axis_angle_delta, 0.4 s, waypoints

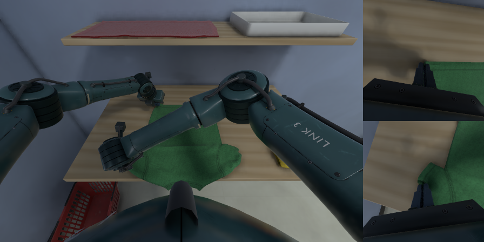R 381 199 797, 46 24 -86, 43 -90 -2, 4. L 690 126 808, 52 -10 -85, -19 -98 1, 4. Base. Head 0 45. Camera 110 0 1258, 71 0 -71, 0 -100 0

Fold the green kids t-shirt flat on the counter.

right position: 0.0 -0.5 1.3; rotation: 0.34 0.51 -0.79 2.2; gripper: 0.0
left position: 0.0 -0.1 0.4; rotation: 0.95 -0.31 0.00 1.9; gripper: 0.0
base: 0.0 0.0 0.0
